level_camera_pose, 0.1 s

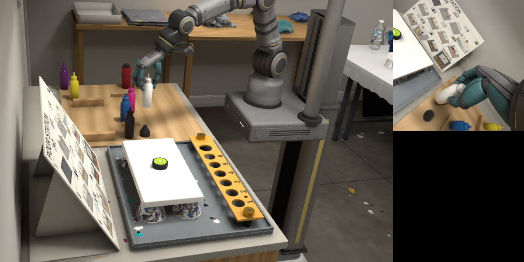R -96 541 1343, 0 100 0, -87 0 -50, 25, tips 13 20 105, 19 57 105, 3 56 105. Base. Camera 741, 5 45 89, 100 -10 0
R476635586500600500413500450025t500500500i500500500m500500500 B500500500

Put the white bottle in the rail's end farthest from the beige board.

R476635586500600500413500450010t502521494i499487496m500492497 B490539500
